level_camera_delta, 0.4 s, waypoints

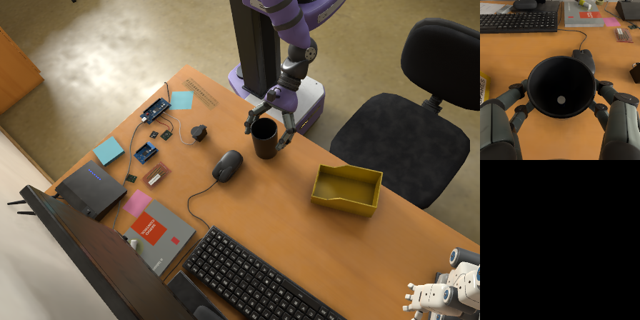R -35 853 530, -44 65 -62, -82 0 58, 86, tips 18 -51 147, 18 51 147, -18 51 147, -18 -48 147. Camera 923, -11 87 47, 99 13 0

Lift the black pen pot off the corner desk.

R498502499500500500486t500506500i500492499m500492499r500508500
